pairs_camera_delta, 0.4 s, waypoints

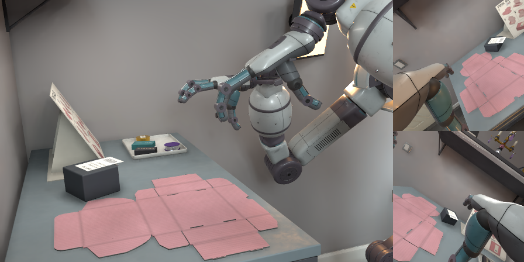R 36 -41 1294, -45 89 2, -82 -40 -40, 119, tips 21 -42 132, 30 156 134, 6 155 136. L 147 -30 872, 6 97 22, 98 -11 18, 119, tips 21 42 132, 30 -158 133, 6 -158 134. Base. Camera 1283, -5 -97 -22

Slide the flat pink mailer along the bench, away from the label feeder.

R: position x=-54 y=+38 z=-28 rotation rx=+5.9 ry=+5.3 rz=-16.6 thumb thumb_x=+0 thumb_y=+16 thumb_z=+13 index index_x=+0 index_y=-18 index_z=+15 middle middle_x=+0 middle_y=-18 middle_z=+15 | L: position x=-50 y=+69 z=-15 rotation rx=+0.7 ry=-1.8 rz=-3.8 thumb thumb_x=+0 thumb_y=-17 thumb_z=+12 index index_x=+0 index_y=+18 index_z=+15 middle middle_x=+0 middle_y=+18 middle_z=+15
